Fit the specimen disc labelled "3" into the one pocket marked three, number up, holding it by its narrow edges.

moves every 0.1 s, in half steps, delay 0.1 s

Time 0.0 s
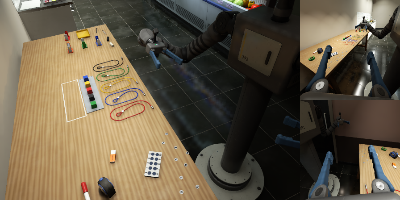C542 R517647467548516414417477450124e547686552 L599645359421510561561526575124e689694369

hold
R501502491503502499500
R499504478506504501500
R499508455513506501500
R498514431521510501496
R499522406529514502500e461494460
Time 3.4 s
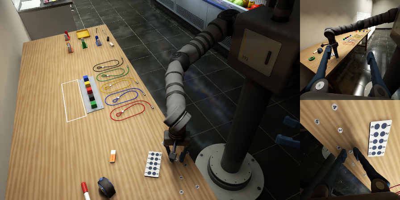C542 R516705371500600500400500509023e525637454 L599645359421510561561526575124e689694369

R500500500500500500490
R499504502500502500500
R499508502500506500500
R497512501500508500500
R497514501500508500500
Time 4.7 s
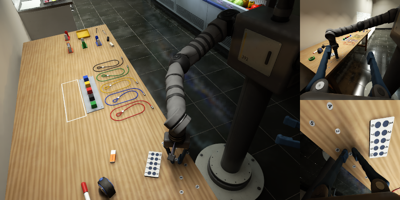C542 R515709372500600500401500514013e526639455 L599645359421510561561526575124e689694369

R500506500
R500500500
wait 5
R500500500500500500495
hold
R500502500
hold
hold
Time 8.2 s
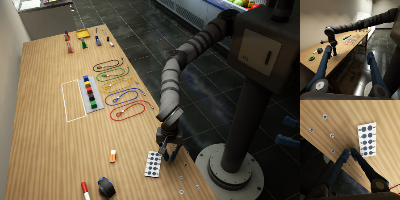C542 R504702370498599490402500520006e522637459 L599645359421510561561526575124e689694369

R412508486476514504500
R434514490481510505500
R452516494485508505500
R472516497491504504500
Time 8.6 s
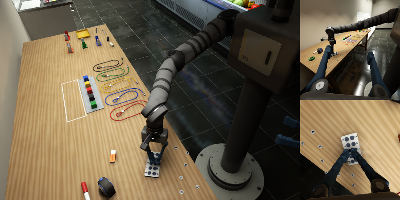C542 R490704368494597478404500527006e521639461 L599645359421510561561526575124e689694369

R485512498493504503500
hold
R497502498
hold
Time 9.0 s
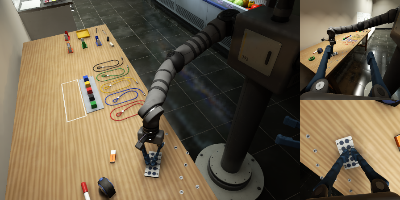C542 R487706367492597475404500529006e520641462 L599645359421510561561526575124e689694369

hold
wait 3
R502502501
R502506501498500499500
hold
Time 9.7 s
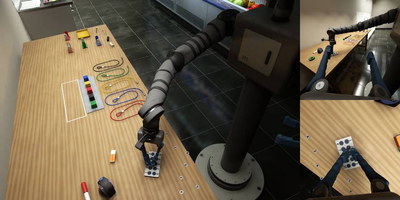C542 R487706367492596475404500529006e520641462 L599645359421510561561526575124e689694369

R500506500
R500504500
hold
R500502500
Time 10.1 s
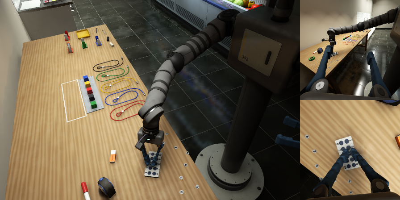C542 R487707367493596474404501529006e520642463 L599645359421510561561526575124e689694369

hold
hold
R500500500500498500506
hold
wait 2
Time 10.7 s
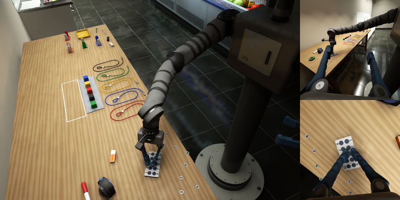C542 R487707367493596474404501528012e520642463 L599645359421510561561526575124e689694369

hold
R500500500
R500498500
R500494500
R501482503499500502509
R503470507497500501500
R505454519493500503527e472502546
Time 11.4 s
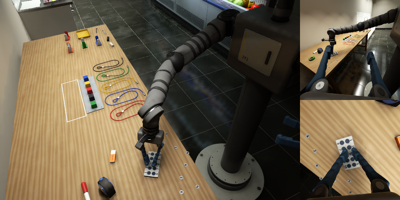C542 R487705368492596474404500528013e519641464 L599645359421510561561526575124e689694369

R510442537488500504500
R516438559482500506500
R523442577481500505500
R526454577482500506500
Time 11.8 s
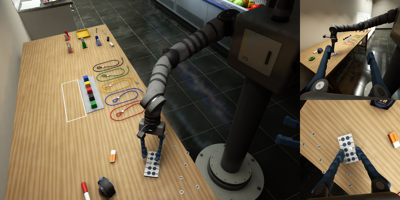C542 R489696374490594467404499529039e512643480 L599645359421510561561526575124e689694369

R520466564486500503500
R513482543
R507492523496498500500
hold
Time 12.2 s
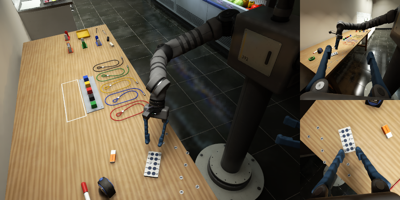C542 R492691384487591460404499529039e509645493 L599645359421510561561526575124e689694369

hold
hold
hold
hold
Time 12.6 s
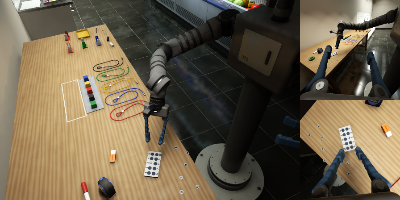C542 R492690385488590459404499528039e508645493 L599645359421510561561526575124e689694369

hold
hold
hold
hold
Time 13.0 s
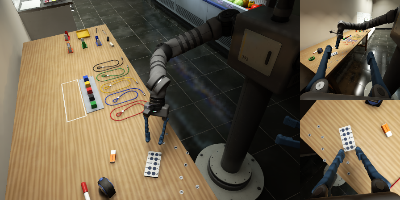C542 R492690385488591459404500528039e508645493 L599645359421510561561526575124e689694369

hold
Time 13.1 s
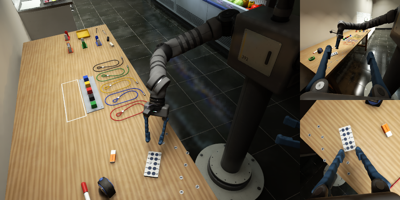C542 R492690385488591459404500528039e508645493 L599645359421510561561526575124e689694369

hold
hold
hold
hold
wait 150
done
